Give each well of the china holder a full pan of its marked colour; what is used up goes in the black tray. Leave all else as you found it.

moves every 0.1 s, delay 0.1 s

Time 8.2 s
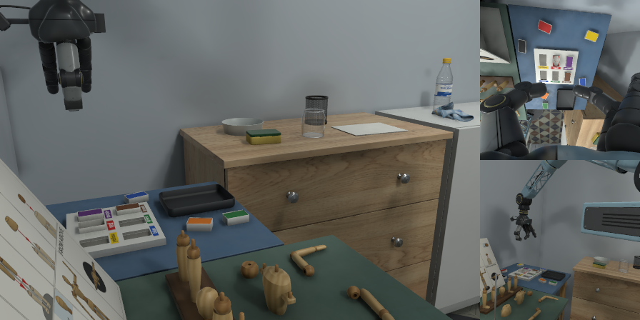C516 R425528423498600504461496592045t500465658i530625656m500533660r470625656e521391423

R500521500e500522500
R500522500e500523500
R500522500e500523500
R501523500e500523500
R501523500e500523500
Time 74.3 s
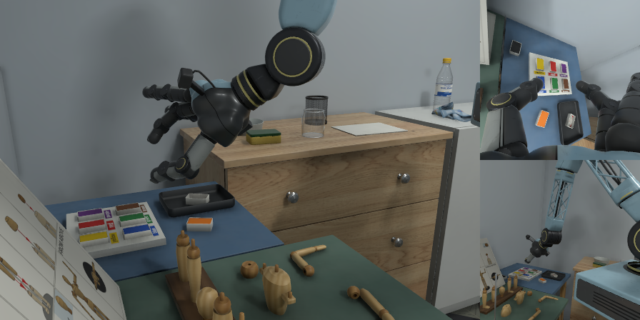C516 R463547416420557519481446582063t500456676i530625657m500542679r470622660e553396401

hold
hold
hold
hold
hold
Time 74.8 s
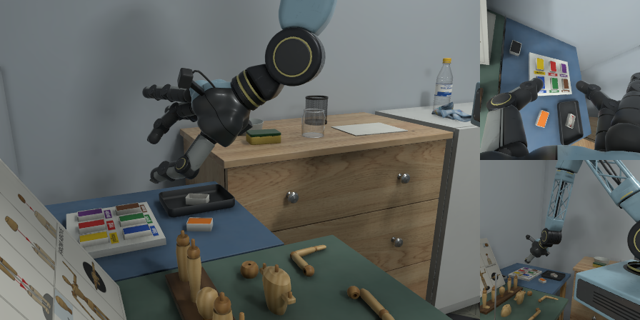C516 R463547416420557519481446582063t500456676i530625657m500542679r470622660e553396401

done
